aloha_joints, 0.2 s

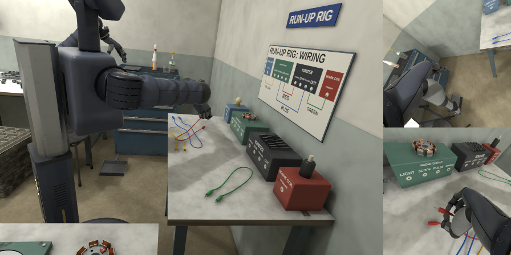R joints 84 3 -93 64 -126 106 -25, 645 -51 74, 34 5 -94, 2 -100 -5, 1, tips 18 34 106, 19 56 108, 7 45 63, -10 43 56, -22 41 51. L joints -45 80 90 113 92 -98 13, 366 490 317, 0 0 -100, -100 0 0, 96, tips 15 12 123, 21 -106 124, 4 -106 125, -13 -107 122, -28 -104 102. Torso joints 672. Base. Camera -234 -835 494, 65 66 -38, 74 -67 11
[-0.788, 1.398, 1.571, 1.968, 1.602, -1.705, 0.226, 1.00, 0.015, 0.012, 0.123, 0.021, -0.106, 0.124, 0.004, -0.106, 0.125, -0.013, -0.107, 0.122, -0.028, -0.104, 0.102, 1.470, 0.047, -1.623, 1.118, -2.202, 1.854, -0.443, 0.01, 0.018, 0.034, 0.106, 0.019, 0.056, 0.108, 0.007, 0.045, 0.063, -0.010, 0.043, 0.056, -0.022, 0.041, 0.051, 0.672, 0.000, 0.000, 0.000]

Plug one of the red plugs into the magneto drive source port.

[-0.786, 1.400, 1.573, 1.966, 1.603, -1.708, 0.226, 1.00, 0.015, 0.012, 0.123, 0.021, -0.106, 0.124, 0.004, -0.106, 0.125, -0.013, -0.107, 0.122, -0.028, -0.104, 0.102, 1.481, 0.132, -1.613, 1.162, -2.116, 1.852, -0.338, 0.00, 0.018, 0.040, 0.104, 0.020, 0.050, 0.105, 0.007, 0.045, 0.063, -0.011, 0.043, 0.056, -0.021, 0.041, 0.051, 0.671, 0.000, 0.000, 0.000]
